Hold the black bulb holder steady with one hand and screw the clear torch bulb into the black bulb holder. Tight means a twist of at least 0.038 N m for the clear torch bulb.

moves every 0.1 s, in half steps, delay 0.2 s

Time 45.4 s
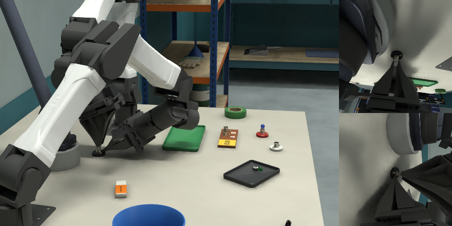C519 R454628569427555541444418512000 L452623560536592483528507596010

L495500503497630497500
L493502506499640496500
L494502508499644496500
L494502510501644496500
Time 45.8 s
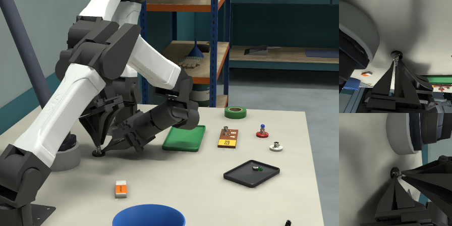C519 R454628569427555541444418512000 L452623560524590464572508569010

L495502512500644494500
L495502514500644494500
L497502513501642496500
L498502515501634496500
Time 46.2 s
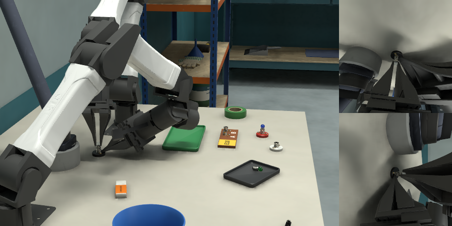C519 R454628569427555541444418512000 L451622559492589455599504491010

L500502515503598495500
L501502512503548497509
L501500510504476501500
L500498506505416505500
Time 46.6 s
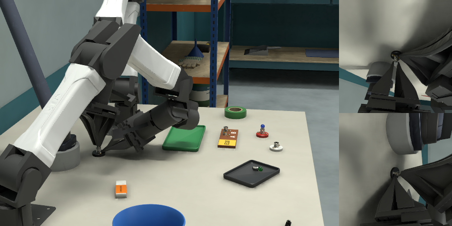C519 R454628569427555541444418512000 L451622559467588467569500428011

L501500504504378507500
L500502502504364509500
L500500500502360508500
L501500498502358508500
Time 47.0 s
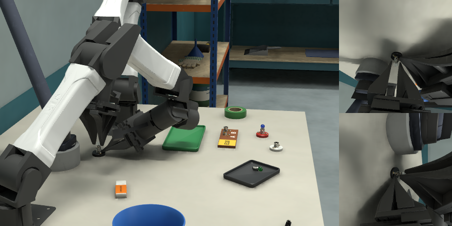C519 R454628569427555541444418512000 L451622560479589460591502459019

L501500498501358506500
L503500495501360506500
L503500495501360504500
L503500497501366504497
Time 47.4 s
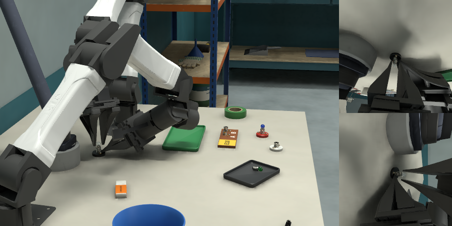C519 R454628569427555541444418512000 L451623561516591461586507550019

L503500497500404500500
L504500499500444500500
L502498500500478498497
L500498498
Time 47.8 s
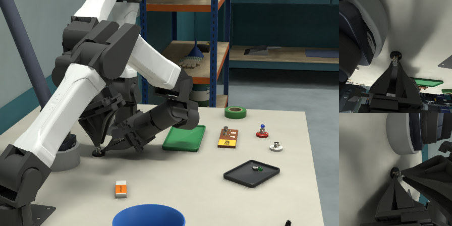C519 R454628569427555541444418512000 L452623561535592481533507594016

L501500498501498498497
L502500500
L500500500500500500497
hold
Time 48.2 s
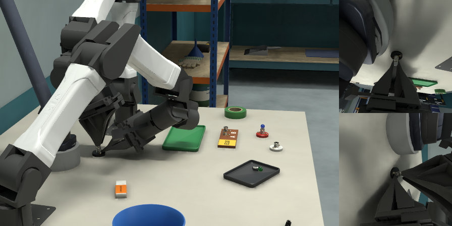C519 R454628569427555541444418512000 L452623561536592483527507596010

hold
L499502502500548500500
L499504502500596498500
L497504503499630496500
L497504505499640496500
